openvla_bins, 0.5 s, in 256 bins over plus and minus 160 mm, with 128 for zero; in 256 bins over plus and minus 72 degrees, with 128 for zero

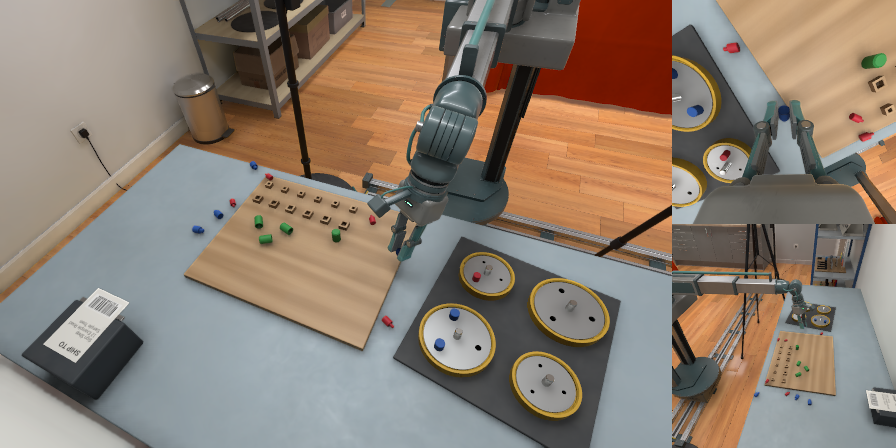R 119 44 699, -19 76 62, -55 -60 57, 14. Base. Camera 633, -7 -66 -75

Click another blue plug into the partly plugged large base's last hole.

178 176 76 103 102 163 0 128 128 128
